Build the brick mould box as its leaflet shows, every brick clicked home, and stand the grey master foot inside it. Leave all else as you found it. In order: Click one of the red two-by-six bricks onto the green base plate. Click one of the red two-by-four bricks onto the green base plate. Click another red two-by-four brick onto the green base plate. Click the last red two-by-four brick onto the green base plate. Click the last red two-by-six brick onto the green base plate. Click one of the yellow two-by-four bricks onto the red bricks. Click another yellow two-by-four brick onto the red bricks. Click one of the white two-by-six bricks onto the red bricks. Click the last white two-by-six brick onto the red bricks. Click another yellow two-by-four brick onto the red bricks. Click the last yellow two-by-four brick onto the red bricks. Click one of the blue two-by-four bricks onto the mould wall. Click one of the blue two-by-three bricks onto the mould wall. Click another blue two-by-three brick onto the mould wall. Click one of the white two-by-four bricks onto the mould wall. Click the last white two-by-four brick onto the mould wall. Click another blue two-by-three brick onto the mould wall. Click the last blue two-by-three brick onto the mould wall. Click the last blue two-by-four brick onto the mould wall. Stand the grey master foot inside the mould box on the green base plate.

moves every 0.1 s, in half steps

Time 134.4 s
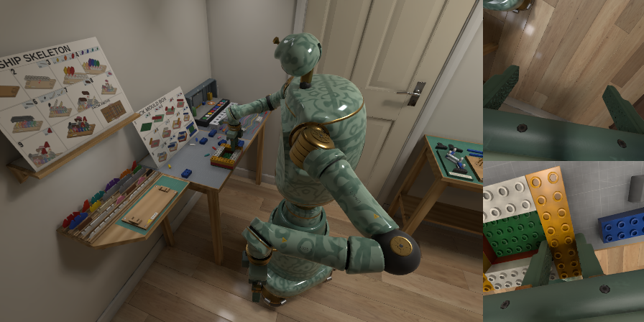C537 R491691525500600500533500595032e543643575 L514681338500600500492500400110e584615323

R502508499
R502498499
R502496499
hold
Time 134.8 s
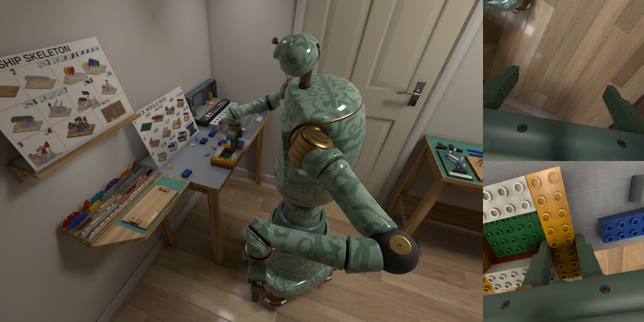C537 R491691525501600500533500594031e542642575 L513680338500600500492500400110e584616323

hold
hold
R502506499499500503500
R502514499
